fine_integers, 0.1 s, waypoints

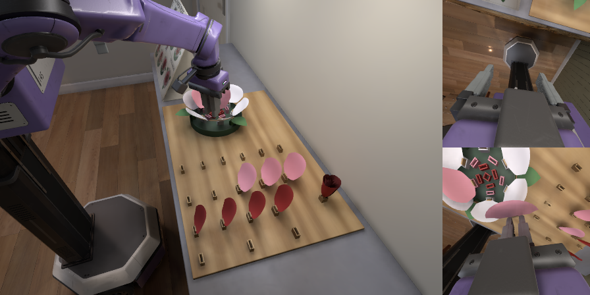R 529 -171 143, 9 8 -99, 64 -77 0, 13. L 270 107 258, 0 0 -100, 0 -100 0, 94. Base. Camera 387 -716 557, 21 68 -71, 95 -30 -1
52852,-17085,14296,-29074,-10566,-1723,1335,27032,10727,25759,-31411,-2,-18,9400,0,0,0

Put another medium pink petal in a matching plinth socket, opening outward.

54322,-13188,14821,-28022,-12719,-1808,1066,27072,10696,25726,-31414,6,-14,9400,0,6,1
